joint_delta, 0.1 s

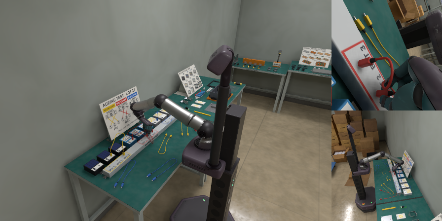R joints 0 71 -17 47 15 108 144, 563 -46 62, -13 36 -92, -96 -27 4, 0, tips 12 37 123, 16 57 125, 7 45 63, -10 43 56, -22 42 51. Torso joints 685. Base. Camera -328 1086 1040, 47 -75 -47, -85 -53 0

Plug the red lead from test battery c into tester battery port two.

R500497500505500497498500t507528487i506469483m500500500r500499500l501500500 B500500500
